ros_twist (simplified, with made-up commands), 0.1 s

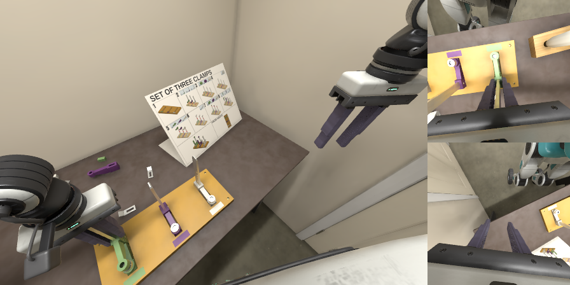R 339 -370 1068, 0 0 -100, 15 99 0, 50. L 294 210 903, -1 -1 -100, -44 90 0, 20. Base. Camera 149 -18 1336, 68 -15 -72, -22 -97 0

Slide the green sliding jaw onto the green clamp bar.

right_twist: {linear: {x: 0.000, y: 0.000, z: 0.000}, angular: {x: 0.00, y: 0.00, z: 0.00}}
right_gripper: {position: 0.050}
left_twist: {linear: {x: -0.008, y: 0.003, z: -0.007}, angular: {x: 0.00, y: 0.00, z: 0.00}}
left_gripper: {position: 0.037}
cmd_vel: {linear: {x: 0.000, y: 0.000}, angular: {z: 0.00}}
